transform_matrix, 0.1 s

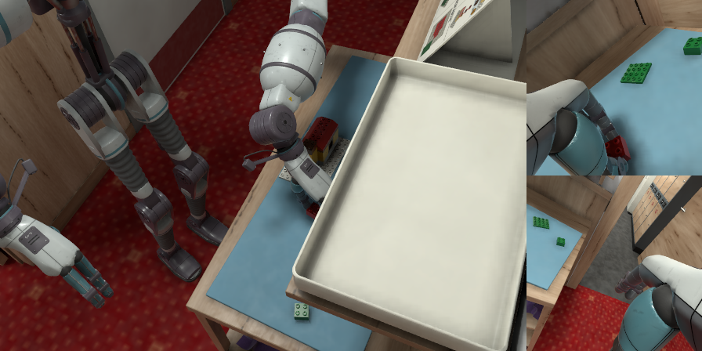R 428 -436 249, 1 1 -100, 100 1 1, 119, tips 21 -14 152, 30 130 154, 6 130 155. L 641 47 44, 2 0 -100, -100 -1 -2, 12, tips 21 -34 153, 24 -80 155, 9 -54 86. Base. Camera 1047 -470 1096, -44 40 -80, 78 62 -12
right matrix: -0.012 1.000 0.006 0.428 1.000 0.012 0.005 -0.436 0.005 0.007 -1.000 0.249; gripper: 0.119; thumb: 0.021 -0.014 0.152; index: 0.030 0.130 0.154; middle: 0.006 0.130 0.155
left matrix: 0.013 -1.000 0.020 0.641 -1.000 -0.013 0.002 0.047 -0.001 -0.020 -1.000 0.044; gripper: 0.012; thumb: 0.021 -0.034 0.153; index: 0.024 -0.080 0.155; middle: 0.009 -0.054 0.086
base: 0.000 0.000 0.000

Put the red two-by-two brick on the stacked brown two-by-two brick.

right matrix: -0.012 1.000 0.007 0.428 1.000 0.012 0.005 -0.435 0.005 0.007 -1.000 0.249; thumb: 0.021 -0.013 0.152
left matrix: 0.032 -0.999 0.020 0.633 -0.999 -0.032 0.002 0.055 -0.001 -0.020 -1.000 0.075; gripper: 0.000; thumb: 0.023 -0.053 0.148; index: 0.026 -0.061 0.149; middle: 0.009 -0.054 0.083
